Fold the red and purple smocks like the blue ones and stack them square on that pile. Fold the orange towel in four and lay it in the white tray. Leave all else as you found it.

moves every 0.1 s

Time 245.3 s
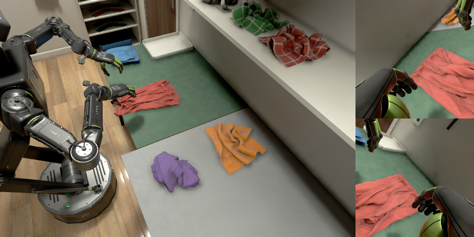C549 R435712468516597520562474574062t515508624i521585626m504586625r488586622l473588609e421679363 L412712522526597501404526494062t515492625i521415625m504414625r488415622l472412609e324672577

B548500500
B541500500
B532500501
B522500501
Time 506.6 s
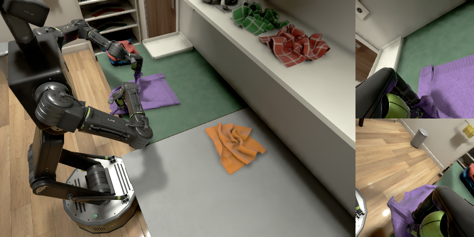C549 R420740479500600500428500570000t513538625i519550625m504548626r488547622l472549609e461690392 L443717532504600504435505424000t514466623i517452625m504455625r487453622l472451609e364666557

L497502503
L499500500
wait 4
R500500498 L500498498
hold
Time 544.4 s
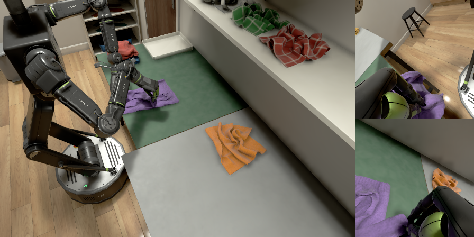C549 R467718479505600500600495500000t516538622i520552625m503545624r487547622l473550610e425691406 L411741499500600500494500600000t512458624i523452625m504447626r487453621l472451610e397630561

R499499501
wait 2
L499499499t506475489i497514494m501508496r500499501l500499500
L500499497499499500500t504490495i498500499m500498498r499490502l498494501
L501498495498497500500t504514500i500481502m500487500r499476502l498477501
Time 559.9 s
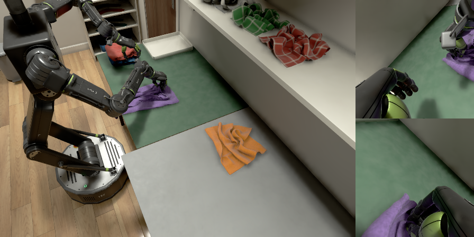C549 R473742526501600501584498555000t516538622i520552625m503544624r487547622l473550610e429695437 L431712558511599502402511485050t515486625i521421625m504420625r488420622l473418609e352643608

R500499499
R500500500t501513494i501492496m501500498r500504501l498503500
R500501500t500497500i501508500m499514502r499515502l497516502
R501502500t499479502i501524501m499532503r499531502l499529501
R501502500t498473503i500527501m500529502r499531500l502529499
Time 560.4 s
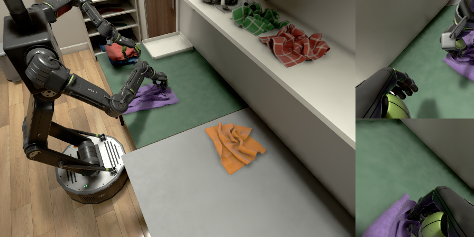C549 R473743526501600501584499554011t516534623i521560625m502559626r486563624l470565612e429695438 L431712558511599502402511485050t515486625i521421625m504420625r488420622l473418609e352643608

R501501501i500521500m502517499r501519498
Rm502510498
R501499500
R501499500l500501500
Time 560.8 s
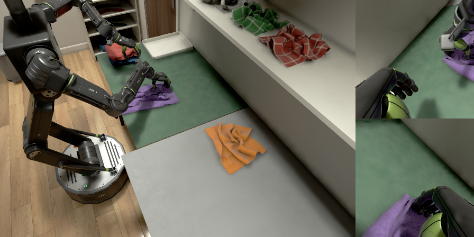C549 R474743526501600501584498555053t515513625i521581625m504580625r487581622l473583609e429695438 L431712558510599502402511485050t515486625i521421625m504420625r488420622l473418609e352643608

R501499501
R501498501
R501498500
R502499500
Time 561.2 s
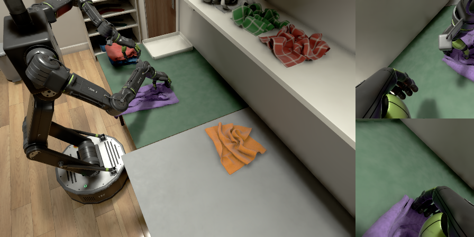C549 R475743527501600501584498555054t515512625i521581625m504581625r487582622l473584609e429694439 L431712558511599502402511485050t515486625i521421625m504420625r488420622l473418609e352643608

R502499501
R502499501
R502499501
R502498501
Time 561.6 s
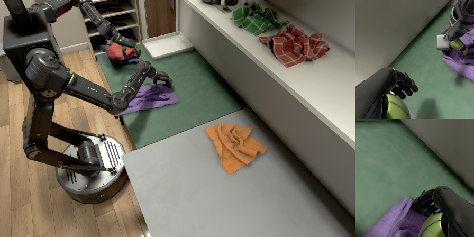C549 R476743528501600501584499554054t515512625i521581625m504581625r487582622l473584609e429694440 L431712558511599502402511485050t515486625i521421625m504420625r488420622l473418609e352643608

R502498500
R502499500
R502499501
R502499501
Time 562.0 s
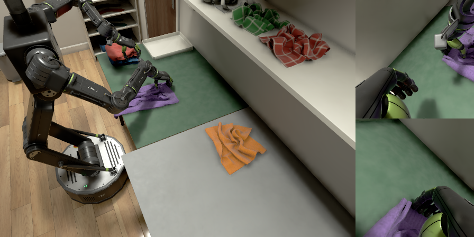C549 R477743528501600501584499555054t515512625i521581625m504581625r487582622l473584609e429694441 L431712558511599502402511485050t515486625i521421625m504420625r488420622l473418609e352643608

hold
hold
hold
R499497499
R499489499500500499500
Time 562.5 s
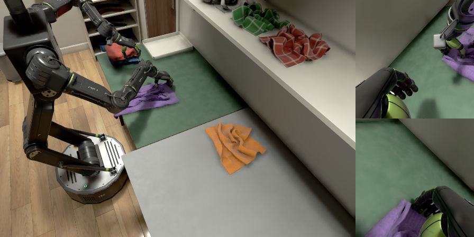C549 R477743529501600501584498555054t515512625i521581625m504581625r487582622l473584609e429693442 L431712558511599502402511485050t515486625i521421625m504420625r488420622l473418609e352643608

R500479498
R501470497501500499500
R501465494501500499500
R497466489501500498500e509490488
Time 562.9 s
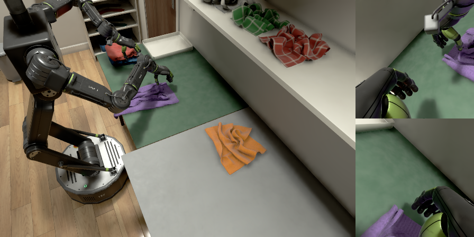C549 R478731528503600502584496554054t515512625i521581625m504581625r487582622l473584609e432691439 L431712558511599502402511485050t515486625i521421625m504420625r488420622l473418609e352643608

R493468484501499498500
R489472478501498499500
R485475472501498499500
R480478466501498499500
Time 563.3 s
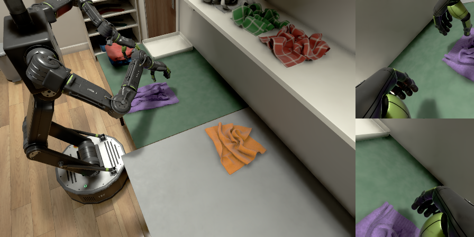C549 R473719519506600504583493556054t515512625i521581625m504582625r487582622l473584609e434688429 L431712558511599502402511485050t515486625i521421625m504420625r488420622l473418609e352643608

R476480462501498499500
R475485461501497499500
R477490463501497499500
R481494470 L499499499
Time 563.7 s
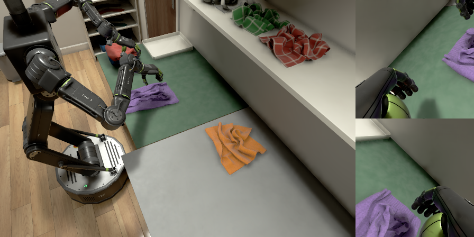C549 R463712502508599506580490559054t515512625i521581625m504582625r487582622l473584609e431687411 L431712558511599502402511485050t515486625i521421625m504420625r488420622l473418609e352643608

R486497479500499500500
R492499489
hold
hold
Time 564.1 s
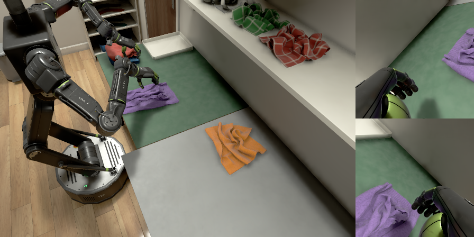C549 R460712496508599507580489560054t515512625i521581625m504582625r487582622l473584609e429686404 L431712558510599502402511485050t515486625i521421625m504420625r488420622l473418609e352643608

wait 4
R499499500
hold
R499499500
hold
hold
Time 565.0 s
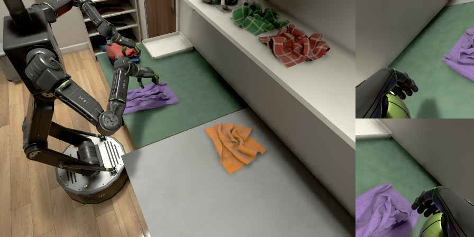C549 R460712497508599506580490560054t515512625i521581625m504582625r487582622l473584609e429686405 L431712558510599502402511485050t515486625i521421625m504420625r488420622l473418609e352643608

R496501501499500502500t500489500i500511500m500511500r500511500l500508499e503498504
R493505503497501504500e505499509
R490508505495503507500
R488511506493503509500l500503499
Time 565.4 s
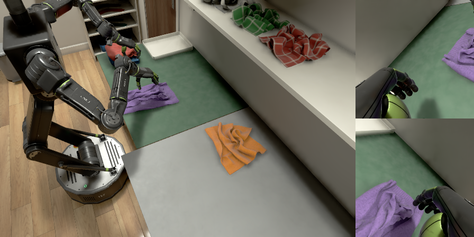C549 R457714498502600502581497558074t514502625i521592625m504592625r487592622l472592608e430687408 L431712558510599502402511485050t515486625i521421625m504420625r488420622l473418609e352643608

R487512507493503509500
R486512507493504509500
R486511506494504510500
R487511506494503510500
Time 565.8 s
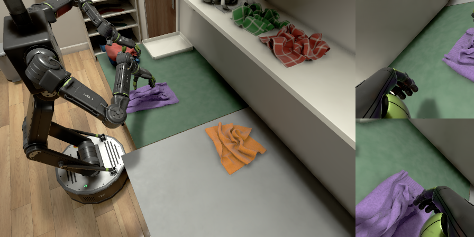C549 R451720501487599492583515553076t514501625i521592625m504592625r487592622l472594608e431689417 L431712558510599502402511485050t515486625i521421625m504420625r488420622l473418609e352643608

R488511505494503509500
R490509505495503507500
R492507504497502505500
R494504502498501504500
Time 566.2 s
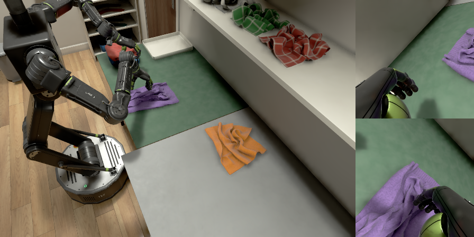C549 R446724503475596486583529548076t514501625i521592625m504592625r487592622l472594608e431691424 L431712558510599502402511485050t515486625i521421625m504420625r488420622l473418609e352643608

R497502500
hold
hold
R499504499
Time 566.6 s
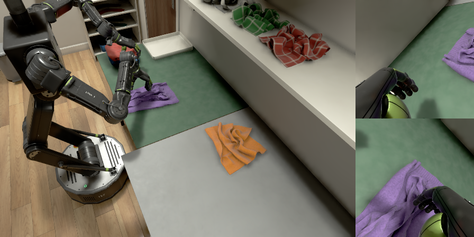C549 R445725503473595485582531548076t514501625i521592625m504592625r487592622l472594608e431691424 L431712558511599502402511485050t515486625i521421625m504420625r488420622l473418609e352643608

R500510500
R502516500
R503519501
R505518502
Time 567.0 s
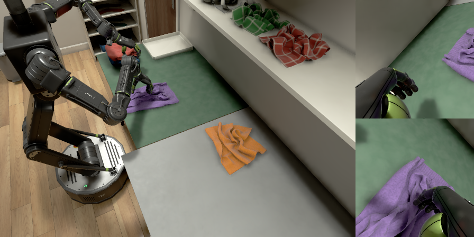C549 R447733504473595485582531548076t514501625i521592625m504592625r487592622l472594608e429693424 L431712558510599502402511485050t515486625i521421625m504420625r488420622l473418609e352643608

R506515502500500500500
R507509503
R509504505
R511502507
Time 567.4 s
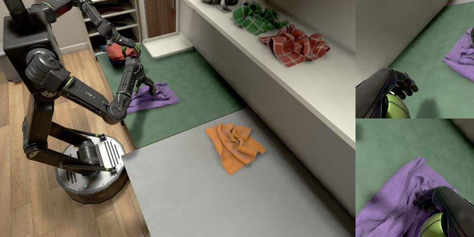C549 R451737506473595484582531548076t514501625i521592625m504592625r487592622l472594608e429694426 L431712558511599502402511485050t515486625i521421625m504420625r488420622l473418609e352643608

R513501509
R515500511
R517499512
R517500511
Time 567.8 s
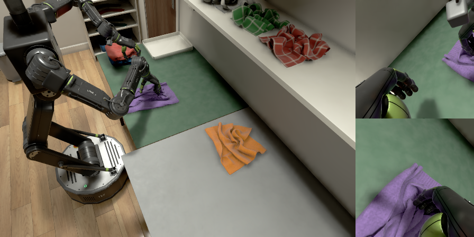C549 R458737511473595484582531548076t514501625i521592625m504592625r487592622l472594608e431693432 L431712558510599502402511485050t515486625i521421625m504420625r488420622l473418609e352643608

R517500510
R518500510
R518500510
R519500509
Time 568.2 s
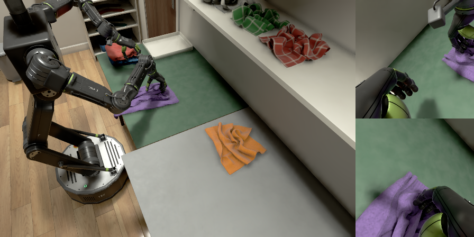C549 R466738516473595484582531548076t514501625i521592625m504592625r487592622l472594608e432690438 L431712558510599502402511485050t515486625i521421625m504420625r488420622l473418609e352643608

R519500509
R516500507
R512499506
R508497503501500499500
